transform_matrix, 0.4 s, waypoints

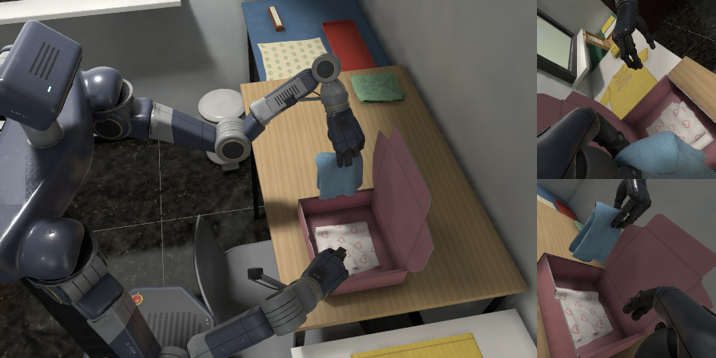R 579 -138 1023, 26 27 -93, 58 73 37, 82, tips 15 -2 124, 24 95 126, 6 95 126, -10 40 66, -21 39 60. L 645 137 1102, 21 2 -98, -15 99 -1, 0, tips 17 -37 125, 25 -51 126, 6 -49 125, -11 -43 56, -22 -42 51. Base. Camera 445 -641 1996, 1 63 -78, 100 -3 -1
right matrix: -0.776 0.577 0.255 0.579 0.630 0.728 0.270 -0.138 -0.030 0.370 -0.928 1.023; gripper: 0.082; thumb: 0.015 -0.002 0.124; index: 0.024 0.095 0.126; middle: 0.006 0.095 0.126; ring: -0.010 0.040 0.066; little: -0.021 0.039 0.060
left matrix: -0.966 -0.151 0.210 0.645 -0.150 0.988 0.021 0.137 -0.211 -0.012 -0.977 1.102; gripper: 0.000; thumb: 0.017 -0.037 0.125; index: 0.025 -0.051 0.126; middle: 0.006 -0.049 0.125; ring: -0.011 -0.043 0.056; little: -0.022 -0.042 0.051
base: 0.000 0.000 0.000

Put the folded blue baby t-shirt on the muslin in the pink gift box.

right matrix: -0.718 0.637 0.281 0.571 0.696 0.657 0.291 -0.159 0.001 0.404 -0.915 1.029; thumb: 0.016 -0.001 0.125; index: 0.024 0.096 0.125
left matrix: -0.971 -0.138 0.194 0.654 -0.117 0.986 0.116 0.109 -0.207 0.091 -0.974 1.073; thumb: 0.021 -0.080 0.100; index: 0.016 -0.027 0.114; middle: 0.004 -0.030 0.112; ring: -0.011 -0.044 0.055
